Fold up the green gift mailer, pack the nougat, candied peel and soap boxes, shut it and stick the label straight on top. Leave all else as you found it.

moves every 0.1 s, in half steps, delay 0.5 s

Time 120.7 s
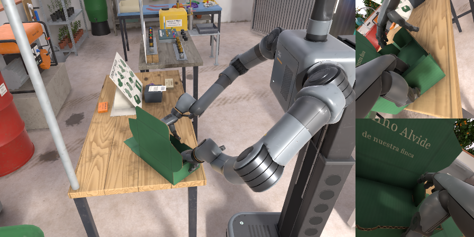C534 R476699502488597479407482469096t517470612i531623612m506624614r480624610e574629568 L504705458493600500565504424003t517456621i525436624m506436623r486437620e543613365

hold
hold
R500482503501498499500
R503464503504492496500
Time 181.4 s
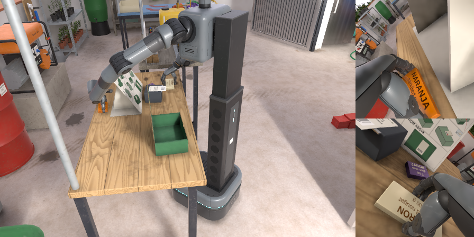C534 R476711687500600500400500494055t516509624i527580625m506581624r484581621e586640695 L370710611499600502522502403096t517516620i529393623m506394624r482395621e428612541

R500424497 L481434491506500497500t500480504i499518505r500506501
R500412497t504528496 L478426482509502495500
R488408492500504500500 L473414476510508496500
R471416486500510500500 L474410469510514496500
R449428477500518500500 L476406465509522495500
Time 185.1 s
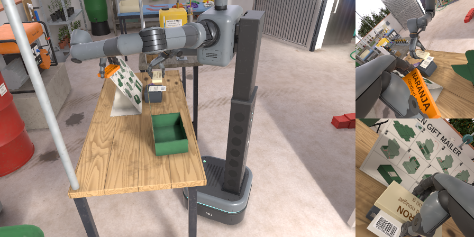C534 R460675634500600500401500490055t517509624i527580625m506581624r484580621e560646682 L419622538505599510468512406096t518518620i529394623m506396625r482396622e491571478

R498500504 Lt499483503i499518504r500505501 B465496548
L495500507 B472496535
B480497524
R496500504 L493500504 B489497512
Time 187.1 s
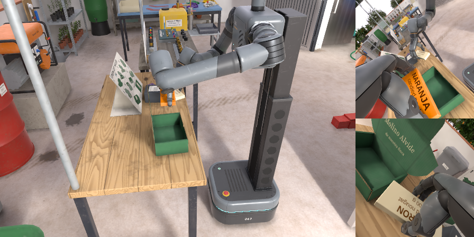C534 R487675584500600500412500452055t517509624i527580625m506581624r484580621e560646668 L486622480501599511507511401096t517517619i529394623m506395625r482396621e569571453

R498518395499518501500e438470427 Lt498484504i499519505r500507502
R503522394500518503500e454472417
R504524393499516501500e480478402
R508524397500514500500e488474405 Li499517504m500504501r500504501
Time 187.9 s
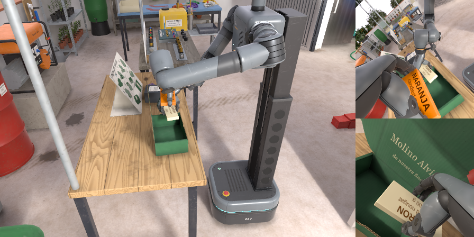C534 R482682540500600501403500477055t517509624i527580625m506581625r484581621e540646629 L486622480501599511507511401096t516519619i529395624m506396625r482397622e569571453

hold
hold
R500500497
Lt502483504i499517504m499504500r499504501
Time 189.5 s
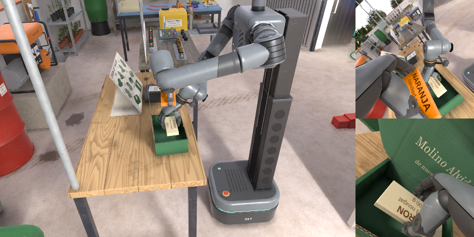C534 R483697525500600501401500484055t517509624i527580625m506581625r484581621e534639616 L486622480501599511507511401096t517519619i529395624m506397625r482397622e569571453

Li500517504m499504500r499503501
Li500517504r499503501
R500508503t502522498i499486498m500496499r500498500 Li500517504m499504501r499503501
Rt501507500i500495500m500499500r500499500 Li500518504m499504501r499503501
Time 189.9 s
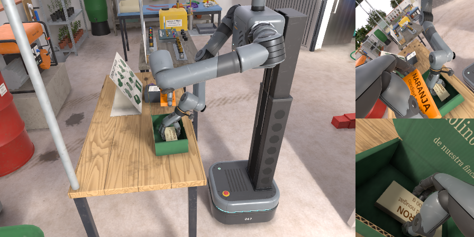C534 R482710525500600500401500484054t517509624i527580625m506581624r484581621e532636613 L486622480501599511507511401096t517519619i529395624m506397625r482397622e569571453

Rt500499500i500501500m500501500r500501500 Li500518504m499504501r499503501
Rt500499500i500501500m500501500r500502500 Li500518504m499504500r499503500
Rt500499500i500502500m500502500r500502500 Li500518504m499504500r499503500
Rt500499500i500503500m500503500r500503500 Li500518504m499504500r499503500
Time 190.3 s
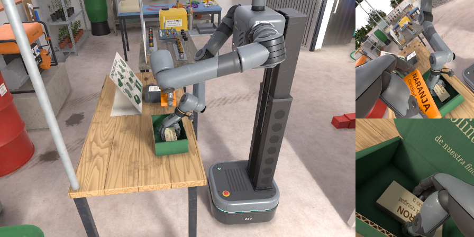C534 R482710525499600500401499484054t516509624i527579625m506580624r484580621e532635613 L486622480501599511507511401096t517519619i529395624m506397625r482397622e569571453

Rt500495500i501508500m500508500r499507500 Li500518504m499504500r499504501
Rt500489500i501515500m500515501r499511500 Li500518504m499504500r499504501
Rt501487499i502517499m500516500r499510500 Li500518504m499504500r499504501
Rt501494500i501514499m500515500 Li500518504m499504501r499504501
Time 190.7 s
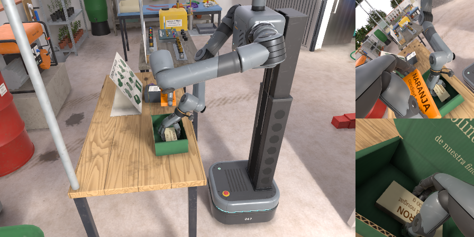C534 R481710525499600500401499484058t516507624i527581625m506581624r484582621e532635613 L486622480501599511507511401096t517519619i529395624m506397625r482397622e569571453

Rt500501500i500502500m500512500 Li500518504m499504501r499504501
Ri500496500m500508500 Li500518504m499504501r499504501
Rt500503501i500497501m500502501 Li500518504m499504500r499504501
Rt500513502i499493502m500494501 Li500518504m499504500r499504501
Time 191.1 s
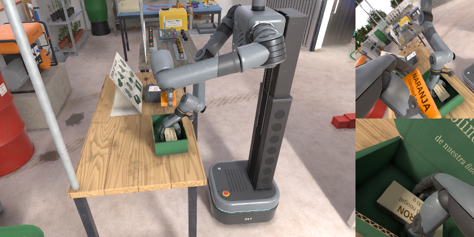C534 R482710525499600500401499484080t517497624i528595625m506591624r483593621e532636613 L486622480501599511507511401096t517519619i529395624m506397625r482397622e569571453

R500500503t501523501i499488502m500489501 Li500518504m499504500r499504501
R500476503t501527500i499486501m500488500e478484512 Li500518504m499504500r499504501
R501444504t501521499i499490500e464474523 Li500518504m499504500r499504501
R503418506500500497500t500482498i501508498m500506500e465474530 Li500518504m499504500r499503501
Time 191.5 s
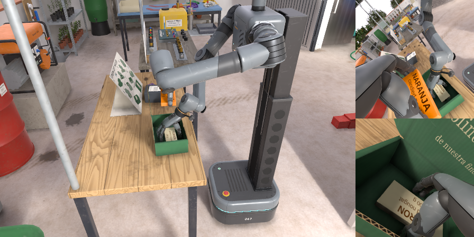C534 R482710525499600500401499484084t517497624i528596624m506599624r483595621e532636613 L486622480501599511507511401096t517519619i529395624m506397625r482397622e569571453

R507408510t500477497i501509498m500507500e470480533 Li500518504m499504501r499503501
R506412530500500494500t500478497i501509498e474484546 Li500518504m499504501r499503501
R502424552502500490500t500494499i500502500e478488561 Li500518504m499504501r499503501
R497442576502502485500t500502500m500499500e491500576 Li500518504m499504500r499503501
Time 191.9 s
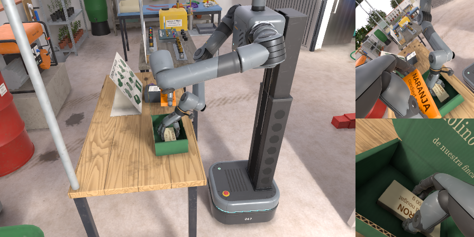C534 R482707525499600500401499484056t517516625i527588626m506589625r483595621e530634614 L486622480501599512507511401096t517519619i529395624m506397625r482397622e569571453

R492458595501502480500t500504501m500499500 Li500518504m499504500r498503500
R492464606501502480500i500499500 Li500518504m499504500r498503500
R493464607501500480500t500502500 Li500518504m499504500r498503500
R493466607499500479500t500501500 Li500518504m499504500r499504501
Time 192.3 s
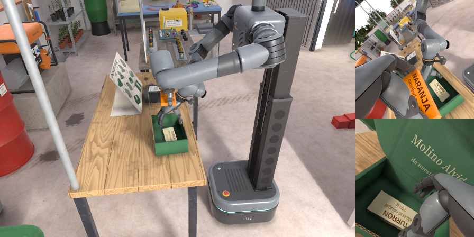C534 R483689529502600499401502484086t517494623i528597624m506596625r483595621e523630622 L486622480501599512507512401096t517519619i529395624m506397625r482397623e569571454

R493466607501500477500e511480585 Li500518504m499504500r499504501
R493468607502500479500e514474583 Li500518504m499504501r499504501
R490470607501500483500e518474579 Li500518504m499504501r498504501
R486478608499498487500e525474580 Li500518504m499504501r498504501
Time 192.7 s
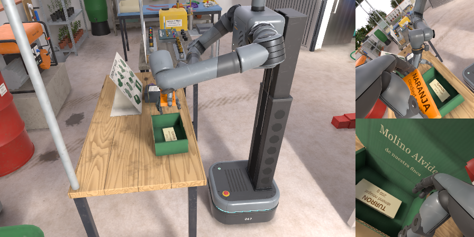C534 R482680549515599499402515486081t517498624i528595625m506595625r483595621e522630639 L486622480501599512507512401096t517519619i529395624m506397625r482397622e569571453

R480484608498494491500 L503504506499498501500i500518504m499504500r498504501
R477492608496490496500 L513528532496490501500i500518504m499504500r498504501
R476496607494488500500 L525554559492482500500i500518504m499504500r498504501
R473500607494488503500 L531566572492480500500i500518504m499504500r498504501
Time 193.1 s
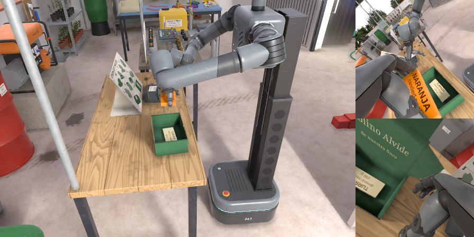C534 R480673572530595499406530486080t517498623i528595625m506595625r483595621e525626658 L486622480501599512507512401096t517519619i529395624m506397625r482397622e569571453

R473500607494488503500 L527568573492482500500i500518504m499504500r498504501
R472500608494488503500 L516574573494488500500i500518504m499504501r498504501
R470502606494488503500 L504578570496494498500i500518504m499504501r498504501
R469502605494488503500 L493578566497502497500i500518504m499504501r498503501
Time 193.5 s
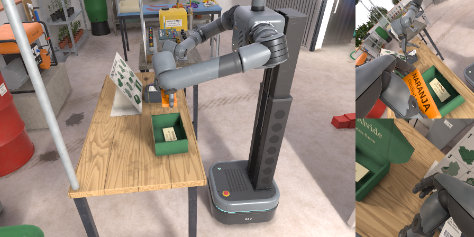C534 R476670595535594498408534480080t517498623i528595625m506595625r483595621e531620675 L487626484500600509512509401096t517519619i529395624m506397625r482397622e571571453

R470502604494488503500e531462534 L487578566499508499500i500518504m499504500r498503501
R472500605494488503500 L486580565499508499500i500518504m499504500r498503501
R472500605493488504500 L485582563500508500500i500518504m499504500r498503501
R470506604494488505500 L484584556500506500500i500518504m499504500r498503500
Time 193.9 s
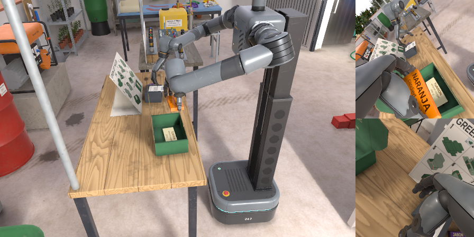C534 R470670618533594497410531470080t517498623i528595625m506595625r483595621e541614688 L492642500500600504523503403096t517519619i529395624m506397625r482397622e574571453

R471514601495486507500 L483586549500504503500i501518504m499504500r498503500
R470532588498486513500 L480588543498502504500i501518504m499504500r498503501
R469550575501484518500 L483586538500500506500i501518504m499504501r498504501
R466566567502484526500 L489554524i501518504m499504501r498504501e480528516
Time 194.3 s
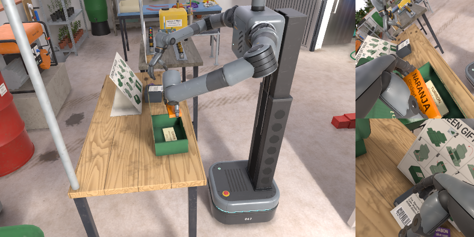C534 R463671640532595495412527460080t517498623i528595625m506595625r483595621e547606695 L489659513503600502518502402096t517519619i529395624m506397625r482397623e564580454

R465578562503482530500 L498518507500500503500i501518504m499504501r498503501
R468582560504482531500 Li501518504m499504500r498503501
R470576555505484528500 Li501518504m499504500r498503501
R480548535504490519500 Li501518504m499504500r498503500
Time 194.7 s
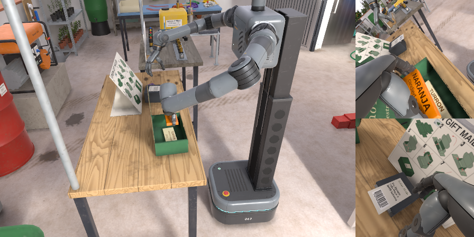C534 R456677663524597496416518449080t517498623i528595625m506595625r483595621e549607696 L484681525501600502516501401096t517519619i529395624m506397625r482397622e551596460

R493518510 Li501518504m499504500r498503500
Li501518504m499504500r498503500
Li501518504m499504500r498504501
Li501518504m499504501r498504501
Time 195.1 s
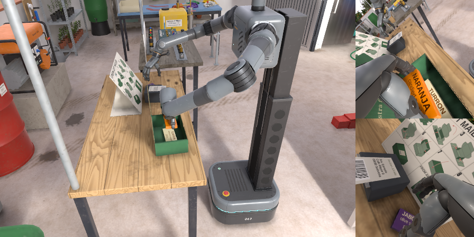C534 R448694676503600499421502439080t517498623i528595625m506595625r483595621e547616691 L484683526500600502516502401096t517519619i529395624m506397625r482397623e550597461

Li501518504m499504501r498504501
R500500503 Li501518504m499504501r498504501
Li501518504m499504500r498504501
Li501518504m499504500r498504501
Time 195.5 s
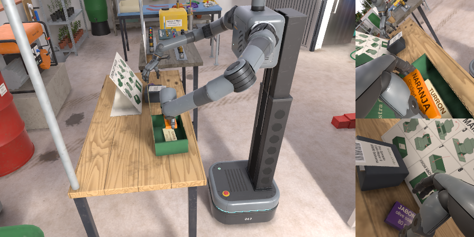C534 R447697677500600500422500437080t517498623i528595625m506595625r483595621e547618690 L483683526500600502516502401096t517519619i529395624m506397625r482397622e550597461

Li501519504m499504500r498504501
Li501519504m499504500r498504501
Li501518504m499504500r498504501
R500520500 L497520500i501518504m499504501r498504501
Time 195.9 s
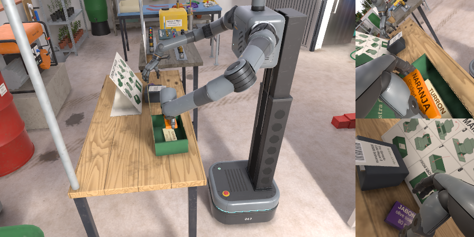C534 R447697677500600500422500437080t517498623i528595625m506595625r483595621e547618690 L483683526500600502516502401096t517519619i529395624m506397625r482397622e550597461

R499556501 L496558501500498500500i501518504m499504501r498503501
R499576501500498500500 L494582503500496500500i501518504m499504501r498503501
R499570501 L493578501500496500500i501519504m499504500r498503501
R499546501 L494564500i501519504m499504500r498503501
R501520501 L500550500i501519504m499504500r498503501
R501504501 L501530501i501519504m499504500r498503500
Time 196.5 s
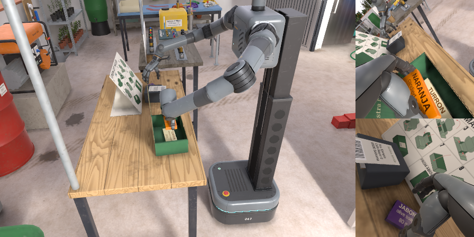C534 R447702677500600500422500437080t517498623i528595625m506595625r483595621e545620687 L483689526500600502516502401096t517519619i529395624m506397625r482397622e549600462

Rm500501500 L500512500i501519504m499504500r498503500
Li501519504m499504500r497503500
Li501519504m499504501r498504501
Li501519504m499504501r498504501
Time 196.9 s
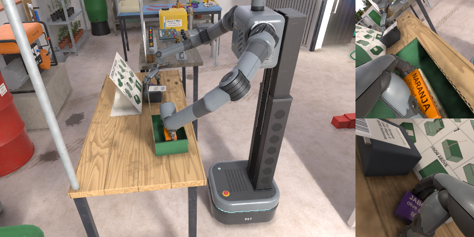C534 R446712677500600499423500436080t517498623i528595625m506594624r483595621e542625681 L482702526500600502518502402096t517519619i529395624m506397625r482397623e548608466

Rt500506500i500495500m500495500r500495500 L500504500t500491503i501509503m499502501r499502500
Lt499500500i500499500m500500499r500500499
Ri500495500m500495500r500495500 Lt500501500m500499500r500499500
Rt500507500i500495500m500495500r500495500 L499502501t500501499i500498499m500498500r500498500
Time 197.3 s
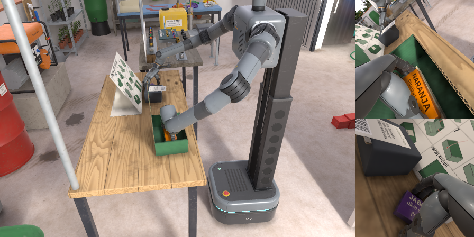C534 R447712677500600500423500436080t517498623i528595625m506595624r483595621e541625681 L482705526500600502518502402096t517519619i529395624m506397625r482397622e547611467

Ri500495500m500495500r500495500 Lt500501499i500498499m500498500r500498500
Rt500507500i500495500m500495500r500495500 Lt500502498i500497499m500497499r500497499
Rt500507500i500495500m500495500r500495500 Lt500508496i501488493m500488493r499489494
Rt500507500i500495500m500495500r500495500 Lt500508496i502485491m500488493r499489494
